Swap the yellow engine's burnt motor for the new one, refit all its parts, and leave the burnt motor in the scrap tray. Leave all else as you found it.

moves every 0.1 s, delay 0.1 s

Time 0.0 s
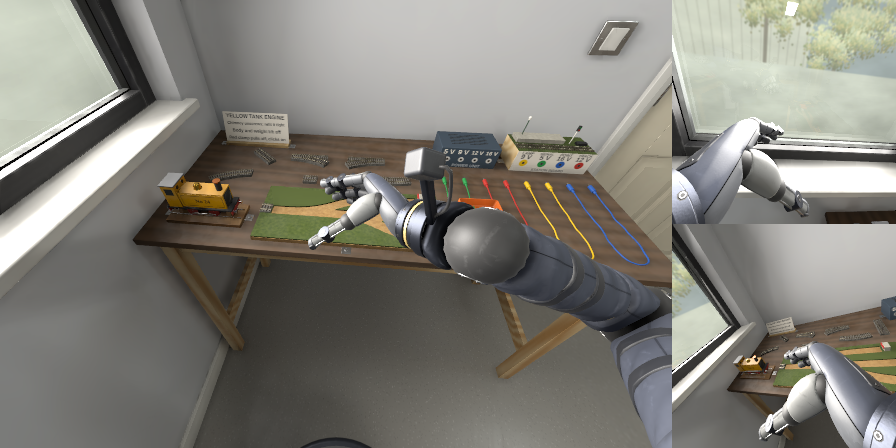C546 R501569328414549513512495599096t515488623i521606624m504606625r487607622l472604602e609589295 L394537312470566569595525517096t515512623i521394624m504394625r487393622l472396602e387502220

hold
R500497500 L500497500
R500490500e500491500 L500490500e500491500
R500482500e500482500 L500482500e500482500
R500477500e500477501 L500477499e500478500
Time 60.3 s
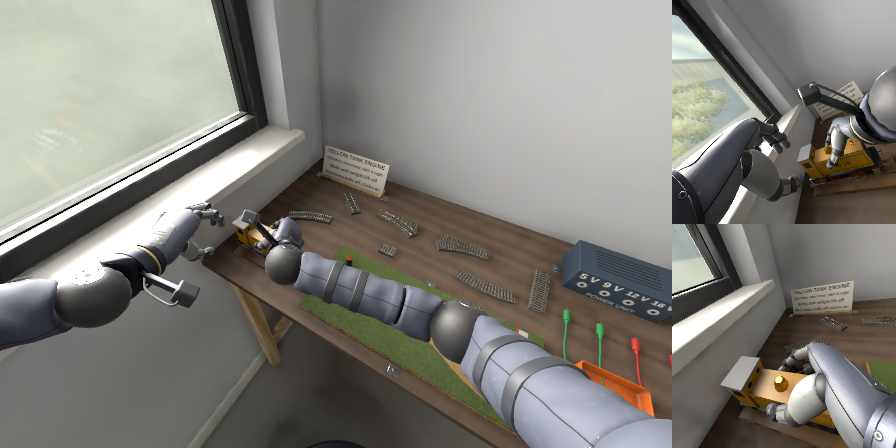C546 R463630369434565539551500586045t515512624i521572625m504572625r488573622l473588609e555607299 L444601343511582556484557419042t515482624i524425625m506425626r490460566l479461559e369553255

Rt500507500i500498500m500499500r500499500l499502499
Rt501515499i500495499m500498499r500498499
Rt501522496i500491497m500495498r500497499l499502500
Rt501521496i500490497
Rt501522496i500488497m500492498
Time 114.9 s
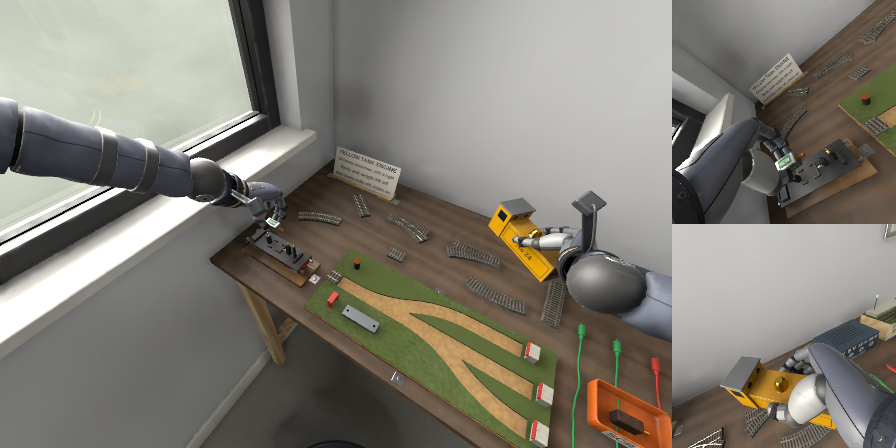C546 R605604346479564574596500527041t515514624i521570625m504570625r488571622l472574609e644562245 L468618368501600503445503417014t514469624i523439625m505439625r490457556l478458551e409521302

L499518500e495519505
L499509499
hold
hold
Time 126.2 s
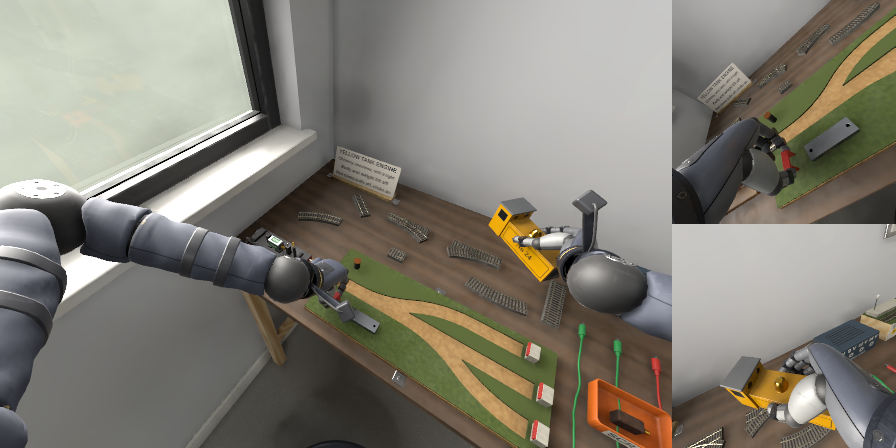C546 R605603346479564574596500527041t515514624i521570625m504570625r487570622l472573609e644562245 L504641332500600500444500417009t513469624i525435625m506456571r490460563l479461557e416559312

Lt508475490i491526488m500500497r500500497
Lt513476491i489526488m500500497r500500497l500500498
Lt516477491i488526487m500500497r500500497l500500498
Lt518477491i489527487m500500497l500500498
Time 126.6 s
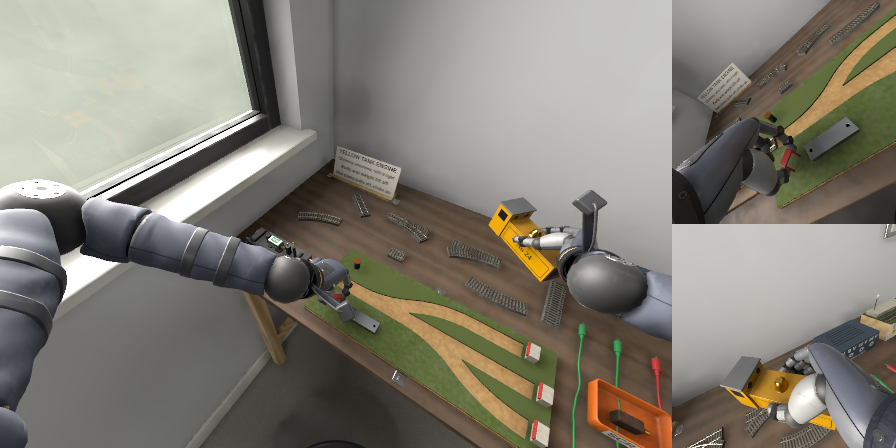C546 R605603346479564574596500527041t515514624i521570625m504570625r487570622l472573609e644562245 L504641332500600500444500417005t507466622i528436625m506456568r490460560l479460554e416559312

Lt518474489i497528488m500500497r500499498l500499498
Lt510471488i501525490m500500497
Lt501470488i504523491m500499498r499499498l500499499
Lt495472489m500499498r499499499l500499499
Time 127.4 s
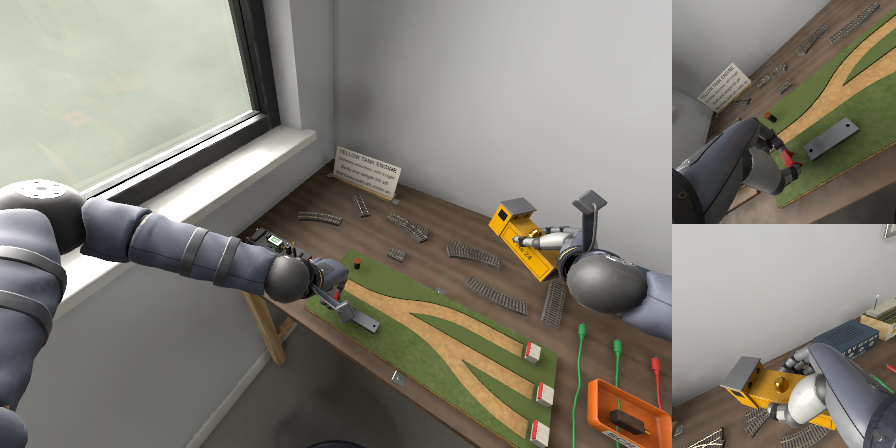C546 R605603346479564574596500527041t515514624i521570625m504570625r487570622l472573609e644562245 L504641332500600500444500417010t522470624i518434625m506455563r490458556l478458551e416559312

L498473502i500528488
L492465510
L484463518t506473490e485466492
Rt499522496m501493498r501496499l501499500 L476465526
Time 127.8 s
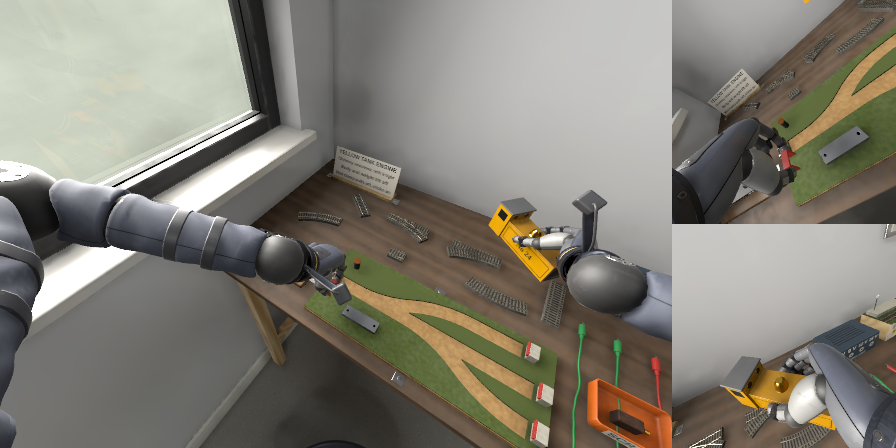C546 R605603346479564574596500527041t515514624i521570625m504570625r487570622l472573609e644562245 L501629336500600500444500417010t516470624i520434625m506455563r490457556l478458551e413552311

L471470531
L467477534
L464483536
L461491536500499500500
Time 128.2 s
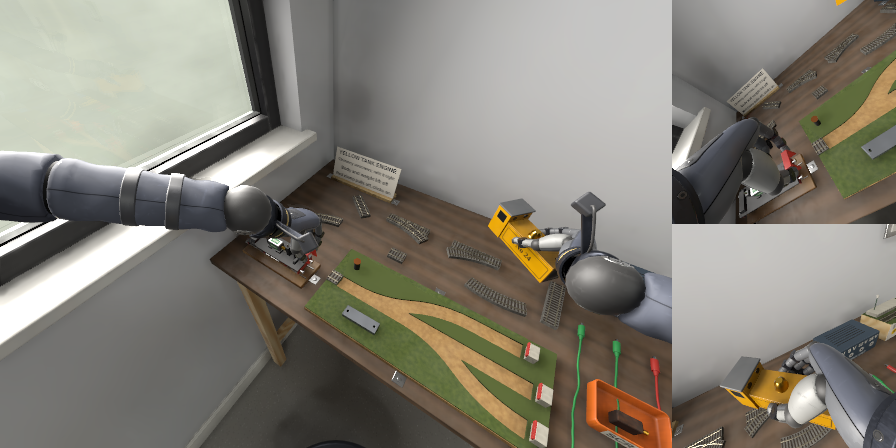C546 R605604346479564574596500527041t515514624i521570625m504570625r488570622l473572609e644563246 L488617349500600500444500417011t518470624i519434625m506455563r490457556l478458551e404540305

L461498535
L462507532e490501492
L466515528e494505496
L477522518e499510501
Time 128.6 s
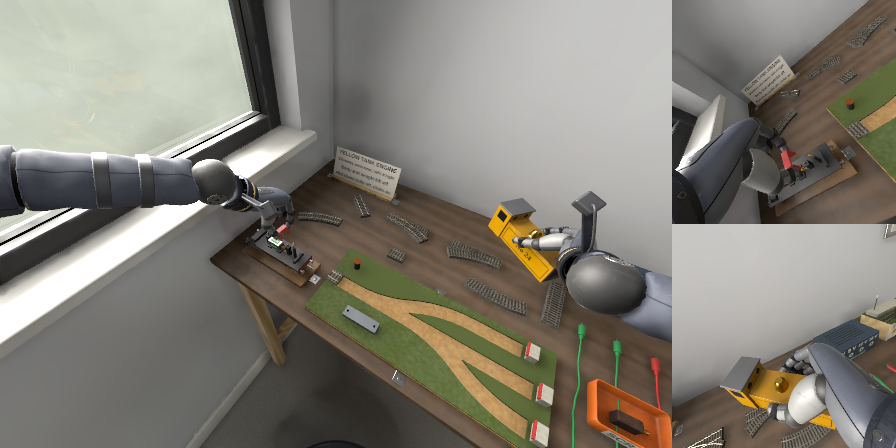C546 R605604346479564574596500527041t515514624i521570625m504570625r488570622l473572609e644562246 L471617364500600500444500417011t518470624i519434625m506455563r490457556l478458551e398538300

L489524508
L496515502
hold
L500500500
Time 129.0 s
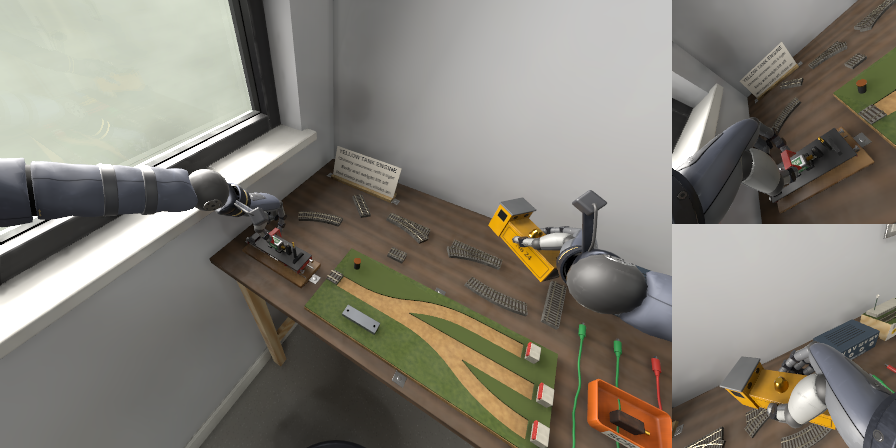C546 R605603346479564574596500527041t515514624i521570625m504570625r488570622l473572609e644562245 L466625368500600500444500417011t518470624i519434625m506455563r490457556l478458551e398542300

hold
hold
hold
L501500500502500503500
L501500500504500506500
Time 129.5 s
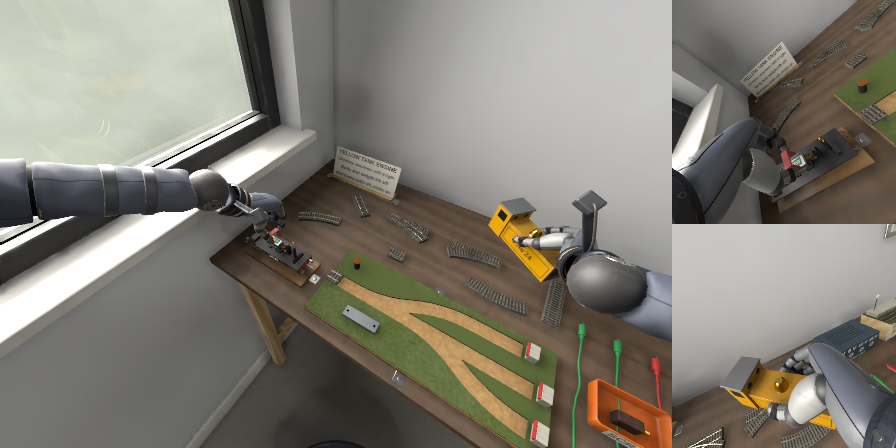C546 R605603346479564574596500527041t515514624i521570625m504570625r488570622l473572609e644562245 L466625368499600501444500417011t518470624i519434625m506455563r490457556l478458551e398542300

L501501500505500507500
L500502500504500507500
L500503499502500504500
L500504500
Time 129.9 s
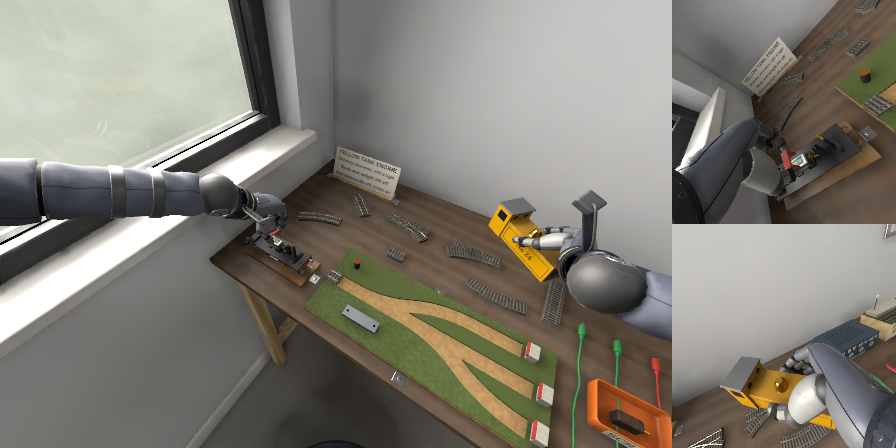C546 R605603346479564574596500527041t515514624i521570625m504570625r488570622l473572609e644562245 L466626368489599507444500417011t518470624i519434625m506455563r490457556l478458551e400542302

L500505500
L500505500501500500500
L500504499502500502500t505472489
Rt501522496l500499500 L501505499502500504500
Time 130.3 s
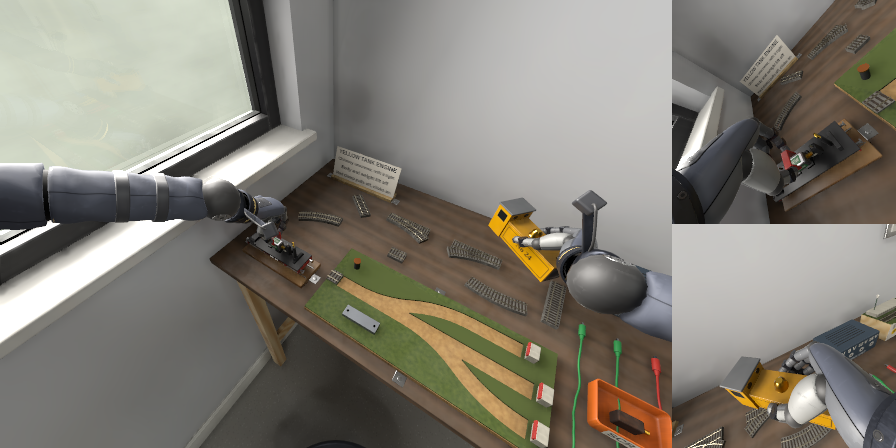C546 R605603346479564574596500527041t515514624i521570625m504570625r488570622l473572609e644562245 L466628368489599508444500417011t518470624i519434625m506455563r490457556l478458551e400543302

L502506498503500505500
L502505498505500507500
L502503498506500509500
L502503498507500510500
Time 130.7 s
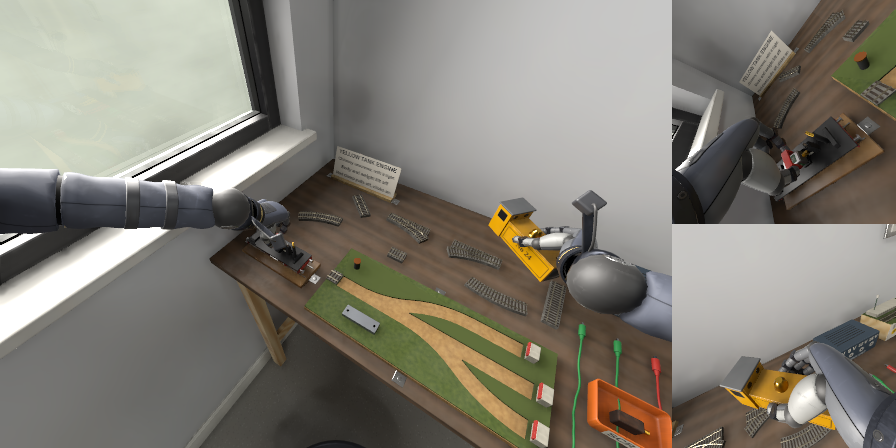C546 R605603346479564574596500527041t515514624i521570625m504570625r488570622l473571609e644562245 L467630368479597514444500417011t521471624i519434625m506455563r490457556l478458551e402545303

L502503499
L501503500501500502500
L500502499
L501502499t502472489
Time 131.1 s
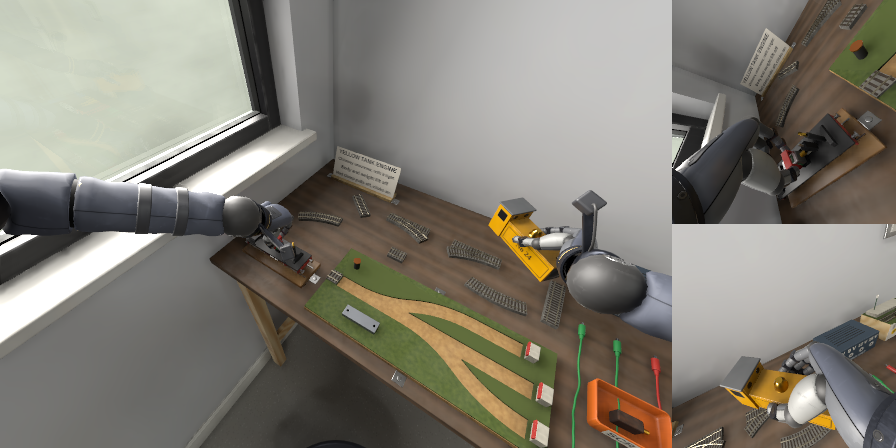C546 R605603346479564574596500527041t515514624i521570625m504570625r488570622l473571609e644562246 L467631368472594519444500417011t520471624i519434625m506455563r490457556l478458551e404547305

L501502499500500500500
L501502499500500499500e500498500
L499502500497500495500
L497503501493500491500
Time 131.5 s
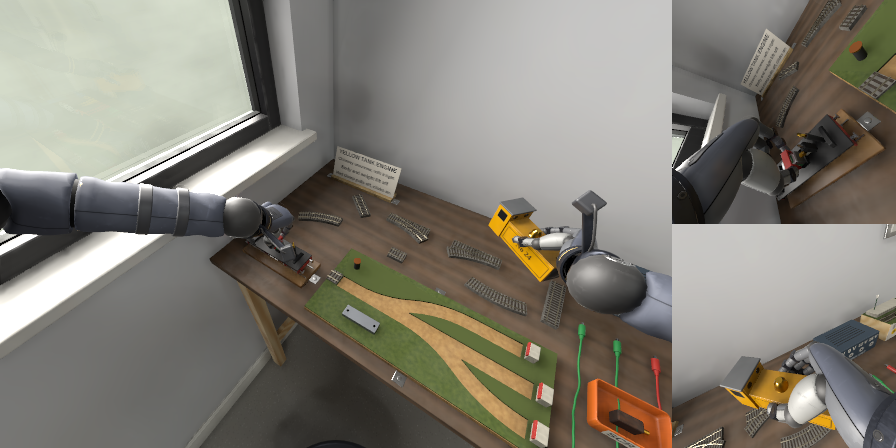C546 R605603346479564574596500527041t515514624i521570625m504570625r488570622l473571609e644562246 L468631368474595518444500417011t519470624i519434625m506455563r490457556l478458551e404546306

L495503503492500489500
L494504503492500489500
L496505502495500493500
L498506501
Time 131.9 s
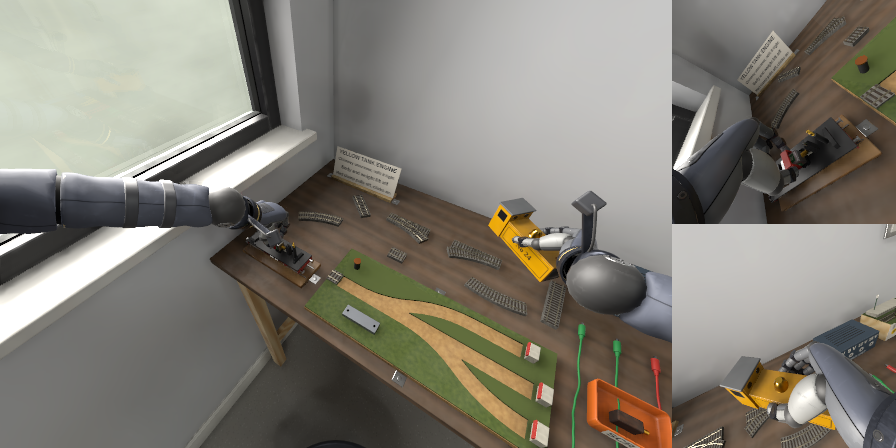C546 R605604346479564574596500527041t515514624i521570625m504570625r488570622l473571609e644562246 L466632369488599508444500417011t519470624i519434625m506455563r490457556l478458551e401545303

hold
L500500500
L501500500
hold
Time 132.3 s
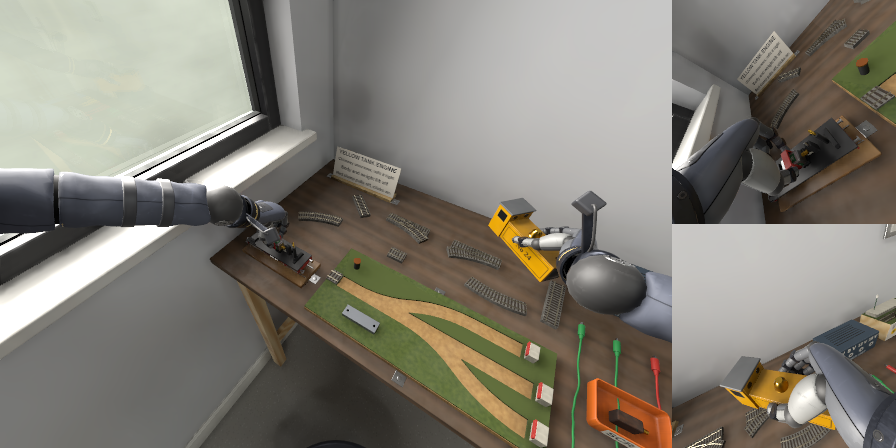C546 R605604346479564574596500527041t515514624i521570625m504570625r488570622l473571609e644562246 L466631369489599507444500417011t519471624i519434625m506455563r490457556l478458551e401545303

L500501500
hold
hold
L500495499
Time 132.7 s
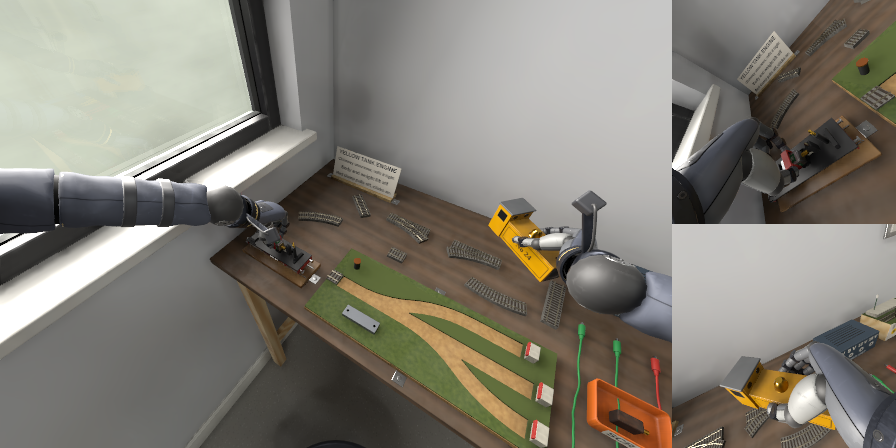C546 R605603346479564574596500527041t515514624i521570625m504570625r488570622l473571609e644562246 L466631369489599507444500417011t519471624i519435625m506455563r490457556l478458551e401545303

L500489499
L500485501
L500485500
L500491500
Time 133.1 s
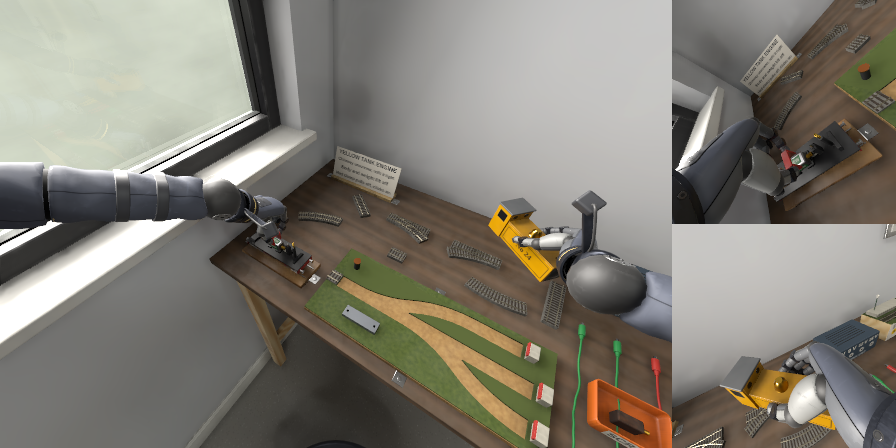C546 R605604346479564574596500527041t515514624i521570625m504570625r488570622l473571609e644562245 L466627368489599507444500417011t520471624i519434625m506455563r490457556l478458551e400543302

hold
hold
L499500500499500499500
L498501500498501496500
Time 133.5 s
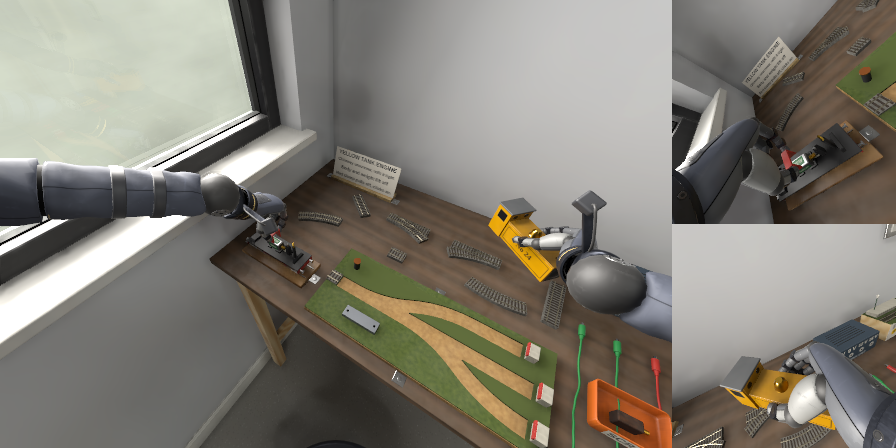C546 R605604346479564574596500527041t515514624i521570625m504570625r488570622l473571609e644562245 L466625368489599507444500417011t520471624i519434625m506455563r490457556l478458551e400542302

L497501501496501494500
L496502502495500493500
L497502503496499494500t501472489
L498503502498500496500e496508498
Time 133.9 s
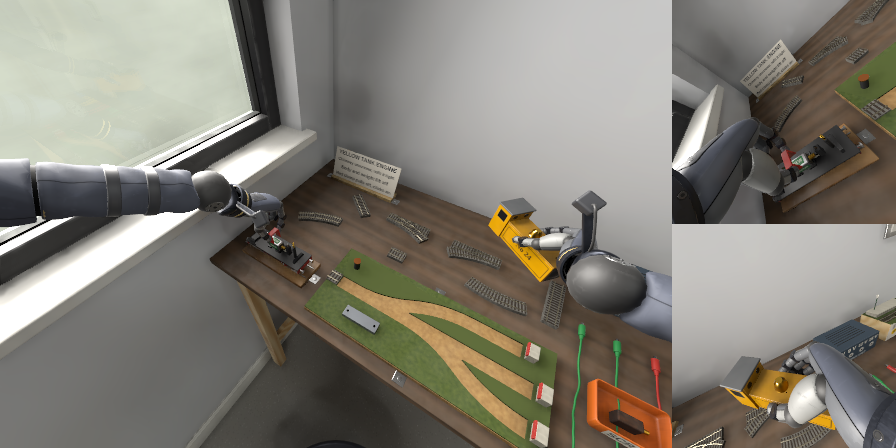C546 R605604346479564574596500527041t515514624i521570625m504570625r488570622l473571609e644562246 L465626369498600501444500417011t520471624i519434625m506455563r490457556l478458551e399542301

L500503500
L500505499500500500500
L500505499
L500505500501500502500
